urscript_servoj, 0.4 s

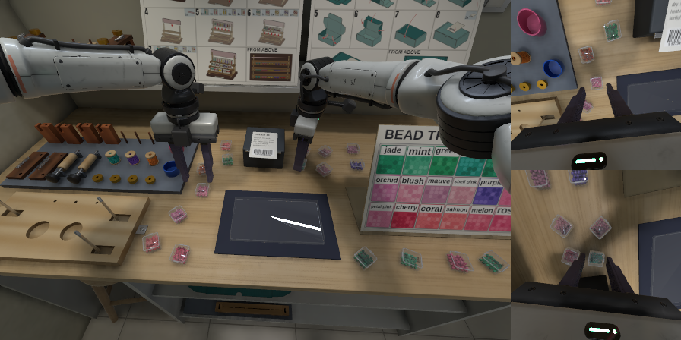R joints 96 5 -126 39 -58 74 -42, 627 -131 25, 0 0 -100, -94 35 0, 51. L joints 104 25 -114 77 110 -79 46, 520 151 68, -9 0 -100, -2 -100 0, 51. Torso joints 272. Base. Camera 150 1 481, 69 1 -72, 1 -100 0
servoj([1.6763, 0.0810, -2.1969, 0.6757, -1.0073, 1.2871, -0.7387]) # right
rq_move(153) # right
servoj([1.8096, 0.4298, -1.9923, 1.3515, 1.9232, -1.3749, 0.8039]) # left
rq_move(153) # left
set_torso([0.272])
set_base([0.000, 0.000, 0.0000])

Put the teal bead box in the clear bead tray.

rq_move(189) # right
set_base([0.000, 0.000, -0.0002])
